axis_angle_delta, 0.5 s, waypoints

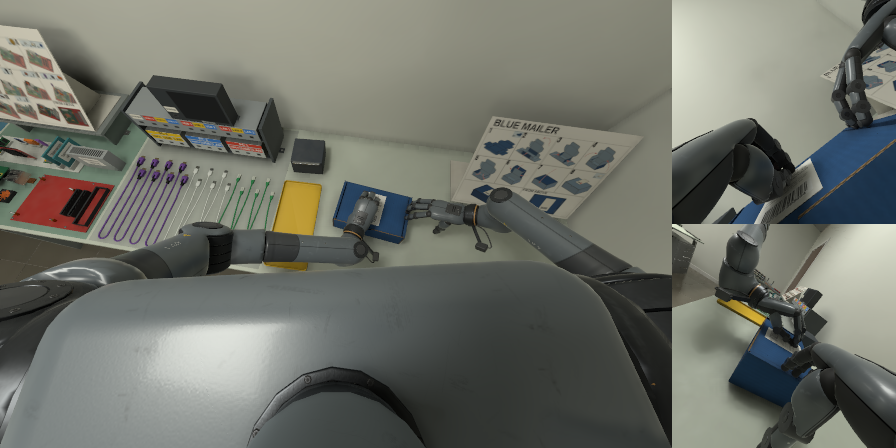R 366 -304 872, 9 27 -96, 47 83 28, 96, tips 17 -11 123, 28 100 125, 6 105 125, -18 104 121. L 444 -147 886, 69 -34 -64, -57 29 -77, 0, tips 16 -46 120, 24 -53 125, 6 -51 124, -13 -52 121. Base. Head -3 69. Camera 104 -1 1568, 36 -2 -93, -5 -100 0

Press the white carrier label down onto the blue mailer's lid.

right position: -0.2 -0.3 -0.9; rotation: -0.77 0.64 0.06 2.1; gripper: 8.2; thumb: 0.0 0.0 0.0; index: -0.1 -1.2 0.2; middle: 0.0 -0.3 0.1; ring: 0.0 0.0 0.0
left position: 1.7 -3.0 -0.2; rotation: 0.65 0.67 0.36 0.2; thumb: -0.1 0.1 -0.1; index: 0.0 0.3 -0.1; middle: 0.0 0.1 -0.1; ring: 0.0 -0.1 0.0
base: 0.0 0.0 0.0
